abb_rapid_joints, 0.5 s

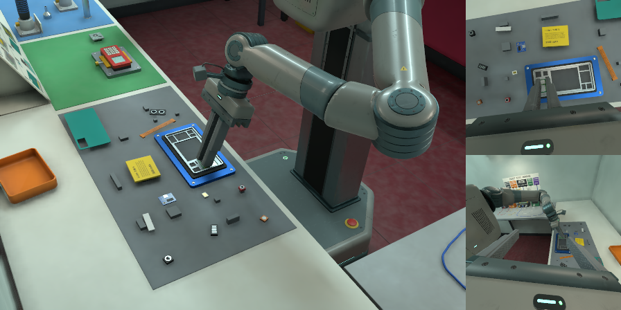R joints 50 34 -15 117 -61 89 -10, 468 -100 341, -21 91 -37, 96 11 -27, 128. L joints 65 56 -79 134 -127 87 77, 522 254 29, 36 0 -93, 0 -100 0, 13. Torso joints 660. Base. Camera 934 1023 754, -41 -66 -63, -86 51 4
T_ROB_R: MoveAbsJ [50.4,33.7,-15.0,116.9,-61.1,88.6,-9.9], vmax, fine, tool0;
T_ROB_R: g_MoveTo 128.0;
T_ROB_L: MoveAbsJ [65.5,55.6,-79.2,133.7,-127.1,87.2,76.7], vmax, fine, tool0;
T_ROB_L: g_MoveTo 13.3;
Set_torso [660.2];
Set_base [0.0,0.0,0.0];

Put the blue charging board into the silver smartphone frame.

T_ROB_R: MoveAbsJ [50.5,33.7,-15.0,116.9,-61.1,88.6,-9.8], vmax, fine, tool0;
T_ROB_L: MoveAbsJ [69.5,55.8,-76.8,123.0,-120.8,83.9,66.3], vmax, fine, tool0;
T_ROB_L: g_MoveTo 34.2;
